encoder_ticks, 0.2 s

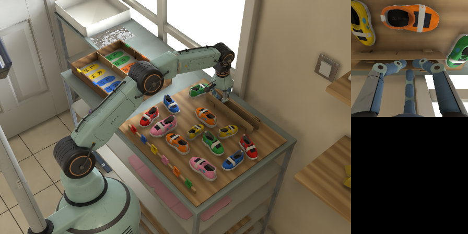R joints 96 55 48 12 71 -68, -80 -701 916, 0 -13 -99, 86 -51 6, 17, tips 0 -16 146, 15 8 147, -15 9 146. Torso joints 165. Base. Camera -960 319 2144, 53 -45 -71, -64 -77 1
3141,2671,2596,2189,2858,1273,17,0,-16,146,15,8,147,-15,9,146,165,0,0,2048

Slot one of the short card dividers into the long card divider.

3146,2683,2585,2187,2855,1268,18,0,-17,146,14,8,146,-15,8,146,165,0,0,2048
